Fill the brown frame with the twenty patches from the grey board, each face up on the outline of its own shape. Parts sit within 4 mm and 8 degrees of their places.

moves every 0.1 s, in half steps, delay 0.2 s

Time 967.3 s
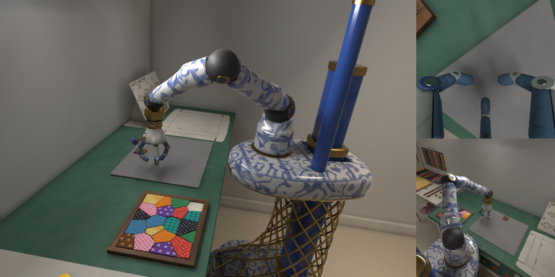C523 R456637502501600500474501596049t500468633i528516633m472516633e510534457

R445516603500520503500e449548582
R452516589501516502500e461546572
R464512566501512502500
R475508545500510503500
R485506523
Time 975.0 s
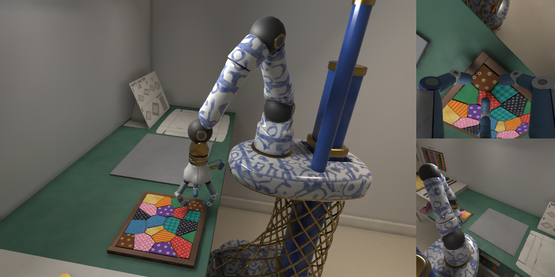C523 R499640444500600500503500400052t500466636i529517634m470517636e540509454

R465416464e534482506
R458410459
R461420460
R465432464
R473450473
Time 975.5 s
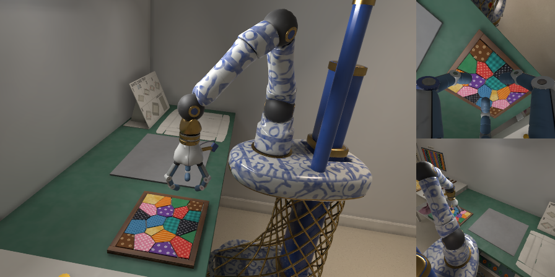C523 R490619435500600500503500400054t500465636i531517636m470517637e548504457

R482470481
R488484489
R493492495
hold
hold
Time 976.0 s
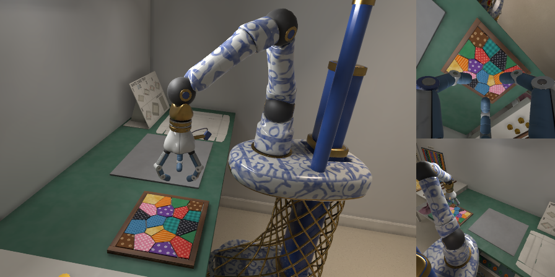C523 R485609430500600500503500400054t500465636i531517636m470517637e548503457

hold
hold
hold
hold
hold
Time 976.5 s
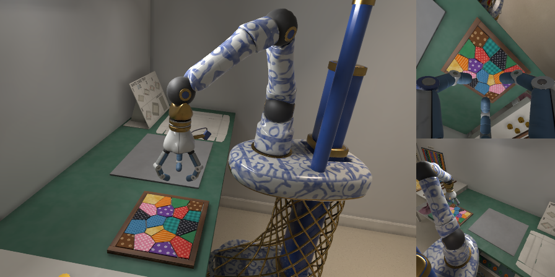C523 R485609430500600500503500400054t500465636i531517636m470517637e548503457

hold
hold
hold
hold
hold
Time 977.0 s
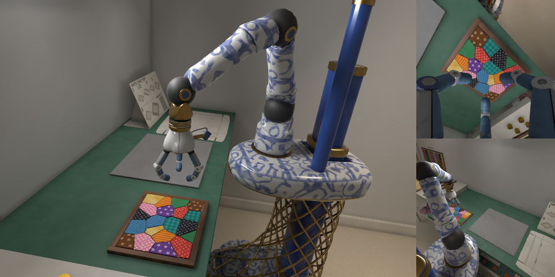C523 R485609430500600500503500400054t500465636i531517636m470517637e548503457

done
